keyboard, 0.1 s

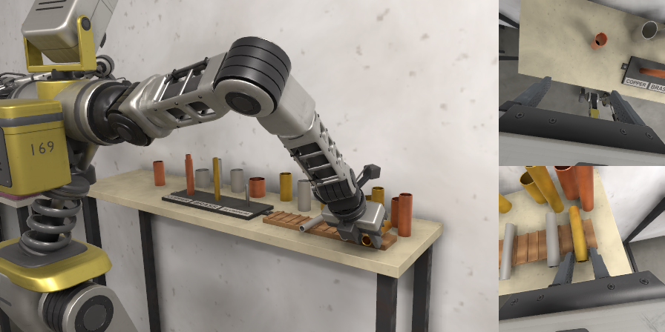R 230 368 885, 42 74 52, 78 0 -62, 31. L -411 202 1409, 11 98 14, 78 0 -62, 110. Base. Camera 393, -1 22 97, 100 4 0

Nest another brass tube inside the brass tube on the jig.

R> x26
